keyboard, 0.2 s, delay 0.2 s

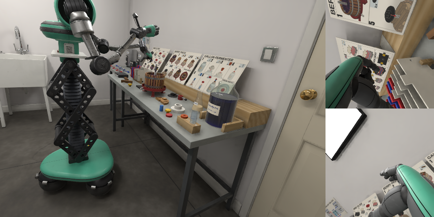R -113 -98 1388, -17 -2 99, 94 -29 16, 96, tips 15 -12 123, 21 106 124, 4 106 125, -13 107 122, -28 104 102. L -152 174 1767, -34 71 61, -87 1 -49, 61, tips 15 7 125, 15 -94 126, 6 -43 74, -10 -40 67, -21 -39 60. Base. Camera 1184, 4 35 94, 99 -10 0

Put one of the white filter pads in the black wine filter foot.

L> a1 f14 w3 x24 thumb 0 -8 0 index 0 1 0
